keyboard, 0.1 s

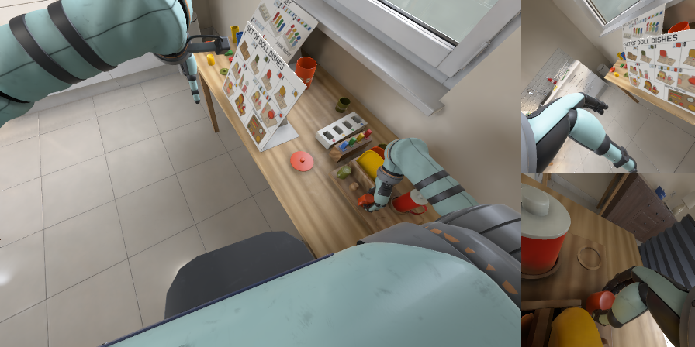R 390 592 215, 3 98 20, -23 20 -95, 30, tips 13 18 104, 18 60 105, 3 61 105. L -144 293 379, 0 100 0, 33 0 -95, 81, tips 13 10 103, 18 -89 104, 3 -89 105. Base. Camera 649, 3 89 46, 100 -4 0

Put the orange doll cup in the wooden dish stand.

R> x15 thumb 1 -2 1 index 0 1 0 L> d1 f5 w1 e1 thumb 0 -3 0 index 0 2 0 middle 0 3 0
